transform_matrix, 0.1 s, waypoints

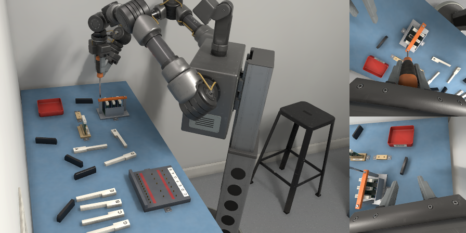R 639 -199 144, 36 46 -81, 78 -62 0, 48. L 565 -40 238, 0 0 -100, -83 56 0, 29. Base. Camera -78 1337 892, 17 -85 -50, -96 -25 9
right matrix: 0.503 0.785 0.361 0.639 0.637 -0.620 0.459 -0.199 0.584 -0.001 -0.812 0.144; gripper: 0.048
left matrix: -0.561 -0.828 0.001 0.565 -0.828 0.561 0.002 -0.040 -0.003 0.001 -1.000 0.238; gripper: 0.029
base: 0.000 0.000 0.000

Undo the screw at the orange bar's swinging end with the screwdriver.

right matrix: 0.503 0.785 0.361 0.639 0.637 -0.620 0.458 -0.200 0.584 -0.001 -0.812 0.143
left matrix: -0.900 -0.437 0.002 0.565 -0.437 0.900 0.002 -0.038 -0.002 0.001 -1.000 0.236; gripper: 0.000
base: 0.000 0.000 -0.001
